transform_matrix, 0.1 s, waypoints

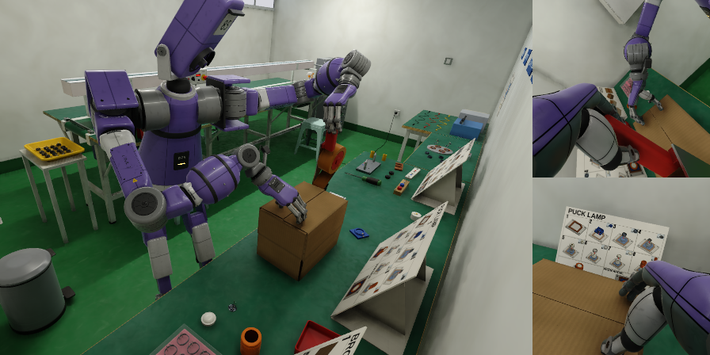R 389 214 1012, -5 42 -90, 96 25 7, 70, tips 16 6 125, 21 91 126, 4 92 125, -12 91 121. L 343 387 1236, 20 -3 -98, -23 97 -7, 20, tips 20 -21 125, 20 -55 124, 3 -57 125, -12 -49 119. Base. Camera 956 -329 1522, -70 54 -46, 57 82 8
right matrix: -0.259 0.965 -0.046 0.389 0.869 0.254 0.424 0.214 0.421 0.070 -0.904 1.012; gripper: 0.070; thumb: 0.016 0.006 0.125; index: 0.021 0.091 0.126; middle: 0.004 0.092 0.125; ring: -0.012 0.091 0.121
left matrix: -0.952 -0.233 0.198 0.343 -0.243 0.970 -0.026 0.387 -0.186 -0.073 -0.980 1.236; gripper: 0.020; thumb: 0.020 -0.021 0.125; index: 0.020 -0.055 0.124; middle: 0.003 -0.057 0.125; ring: -0.012 -0.049 0.119
base: 0.000 0.000 0.000

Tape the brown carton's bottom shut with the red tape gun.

right matrix: -0.252 0.965 -0.066 0.387 0.869 0.256 0.424 0.213 0.426 0.050 -0.903 1.005; gripper: 0.073; thumb: 0.015 0.004 0.125; middle: 0.004 0.091 0.125; ring: -0.012 0.091 0.122
left matrix: -0.962 -0.220 0.162 0.351 -0.215 0.975 0.047 0.363 -0.169 0.011 -0.986 1.241; gripper: 0.004; thumb: 0.028 -0.060 0.111; index: 0.020 -0.043 0.120; middle: 0.004 -0.045 0.119
